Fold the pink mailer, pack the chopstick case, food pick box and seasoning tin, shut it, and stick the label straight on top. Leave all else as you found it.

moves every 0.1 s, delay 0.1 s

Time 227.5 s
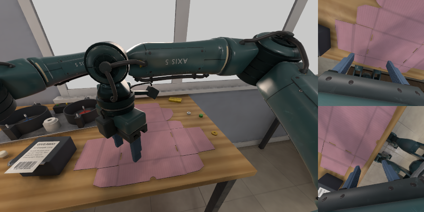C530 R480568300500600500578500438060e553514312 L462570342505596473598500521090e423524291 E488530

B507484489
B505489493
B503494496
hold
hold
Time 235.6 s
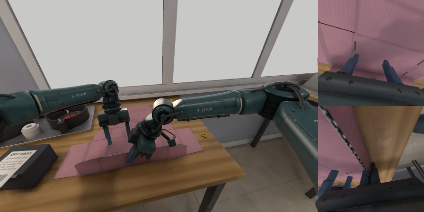C530 R474595314446583489521500402002e577540316 L459595336515594471596493528063e412537291 E488530

L472469471509492495460
L474472469509493495460
L477476466509493495460
L484483461509493495500
L491490456509492495500
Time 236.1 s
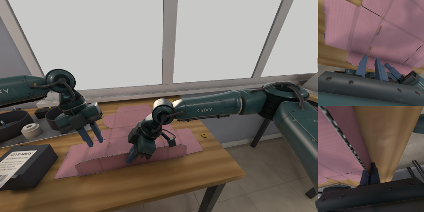C530 R474595314446583489521500402002e577540316 L446581319527596491590479538018e385529269 E488530

L497497452509492495500e470503448
L501504453508493495500
L502520470505496497500
L500535489
L500543499
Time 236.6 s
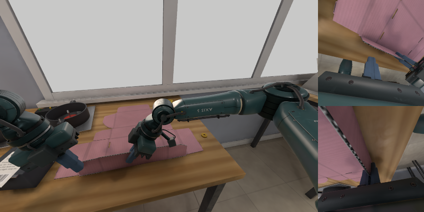C530 R474595314446583489521501402002e577540316 L445585299533594508584467544000e370533245 E488530

L498541502
L490526513
L483510526e503501508
L489501536
L500500541
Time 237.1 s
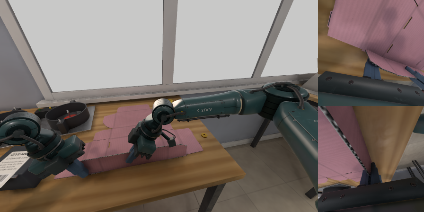C530 R474595314446583489521500402002e577540316 L440599306534594507584467544000e370538248 E488530

L515500538
L525500531
L532500520
L534500509e518493524
L533500497
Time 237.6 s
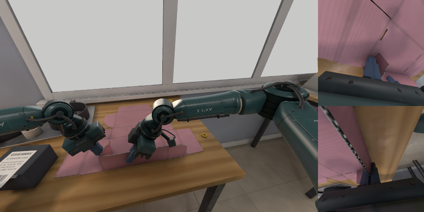C530 R473595314446584490520501402002e577540316 L451599322533594506584467544000e379537264 E488530

L529500489
L521500486
L514498488
L502489497
L492479506
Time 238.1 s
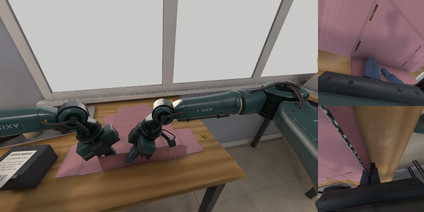C530 R474595314446584489521501402002e577540316 L463598317533594507584467544000e384534270 E488530

L485473510
L483472508
L481472506
L478474507500501499540e494491488
L472483519503503496540
